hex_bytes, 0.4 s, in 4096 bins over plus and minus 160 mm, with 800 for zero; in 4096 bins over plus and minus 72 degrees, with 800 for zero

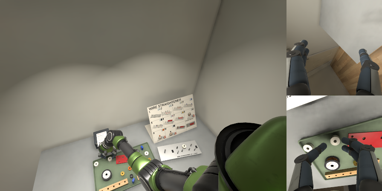R -239 920 453, 0 100 0, 98 0 19, 37, tips 0 -28 145, 12 26 146, -12 27 146. L -426 735 90, -48 67 56, 44 74 -51, 126, tips 0 75 145, 12 -74 147, -12 -74 147. Base. Camera 1771, 0 63 77, 100 0 0

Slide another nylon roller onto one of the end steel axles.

7FB802905800800800B42800800800800800800800800800800800800800800800000800800800800800800800800800800800800
